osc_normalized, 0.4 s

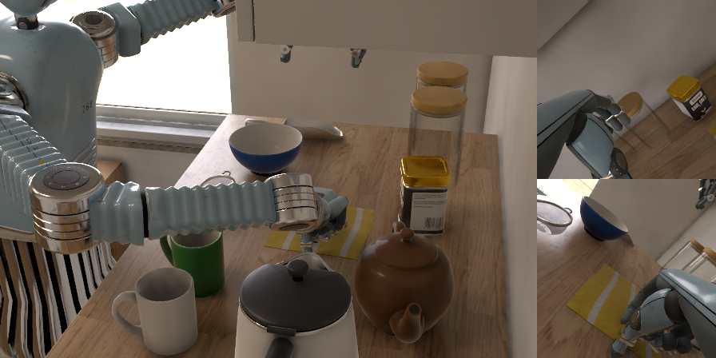R 588 -117 15, 0 4 -100, 6 100 4, 9, tips 17 65 127, 17 111 127, 7 69 81, -10 63 71, -21 61 62. L 550 156 243, 1 1 -100, -100 0 -1, 108, tips 16 -23 126, 25 -155 127, 6 -155 127, -11 -156 122, -28 -156 103. Camera 788 -1080 681, -24 84 -48, 97 25 -3

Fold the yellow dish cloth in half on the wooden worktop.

[0.002, 0.037, -0.005, 0.000, 0.000, 0.000, 1.00, 0.000, 0.065, -0.008, 0.006, -0.063, -0.013, -0.003, 0.000, -0.019, 0.002, -0.002, -0.027, 0.000, 0.001, -0.027, 0.000, 0.001, 0.000, 0.000, 0.000, 0.000, -1.00, 0.000, 0.000, 0.000, 0.000, 0.000, 0.000, 0.000, 0.000, 0.000, 0.000, 0.000, 0.000, 0.000, 0.000, 0.000]
